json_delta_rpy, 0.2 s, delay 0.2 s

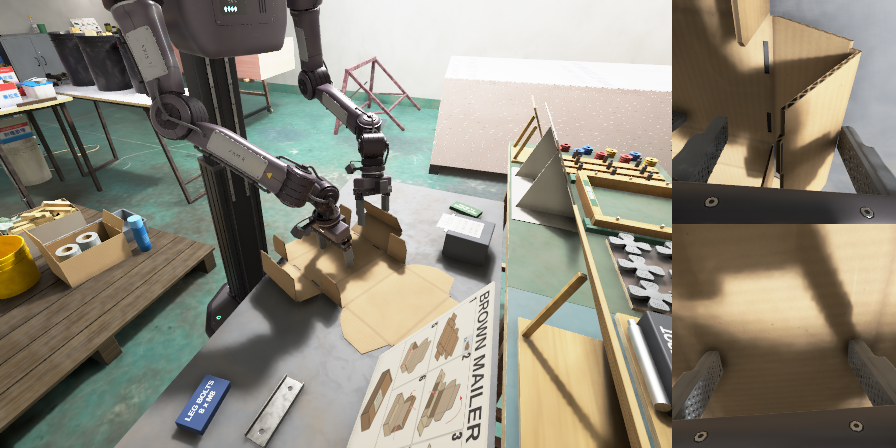R 433 3 16, 1 22 -98, -100 5 0, 99. L 438 151 64, 30 -23 -93, 12 97 -21, 86. Base. Camera 951 -505 605, -59 58 -56, 70 71 0

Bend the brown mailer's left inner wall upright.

{"right": {"position": {"x": -0.4, "y": 0.0, "z": 0.2}}, "left": {"position": {"x": -2.6, "y": -14.8, "z": 8.6}, "rotation": {"roll": -3.1, "pitch": -2.3, "yaw": -0.9}, "grip": 0.77}}
